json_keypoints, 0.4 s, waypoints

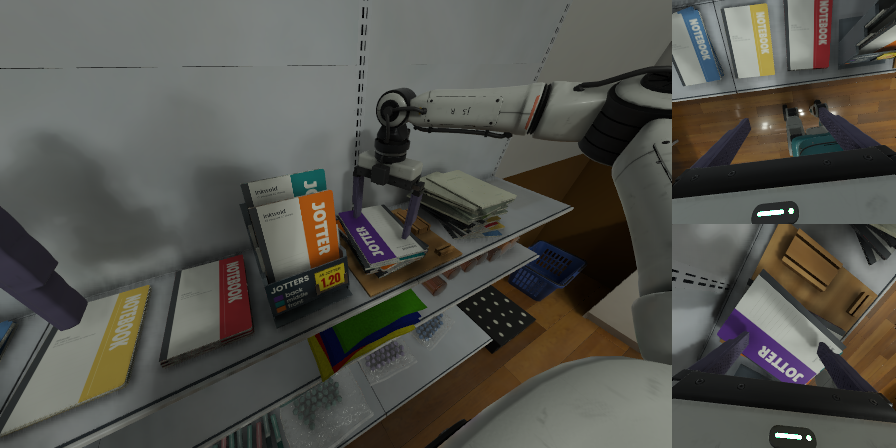R 500 -354 87, 0 0 -100, -92 -40 0, 128. L 334 166 263, 0 0 -100, 0 -100 0, 128. Base. Head -28 36. Camera 147 -41 417, 71 -38 -59, -47 -88 0
{"right": {"points": [499.7, -353.8, 206.8, 567.7, -324.4, 87.0, 432.5, -383.3, 86.6]}, "left": {"points": [333.8, 165.9, 383.1, 333.7, 91.8, 263.2, 333.8, 239.8, 263.1]}, "base": [0.0, 0.0, 0.000], "head": [-0.486, 0.633]}

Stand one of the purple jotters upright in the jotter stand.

{"right": {"points": [496.9, -354.6, 192.8, 565.2, -325.0, 73.0, 429.6, -384.4, 72.5]}, "left": {"points": [334.6, 164.9, 383.7, 334.5, 90.8, 263.7, 334.6, 238.8, 263.6]}, "base": [0.1, -0.1, -0.001], "head": [-0.485, 0.633]}
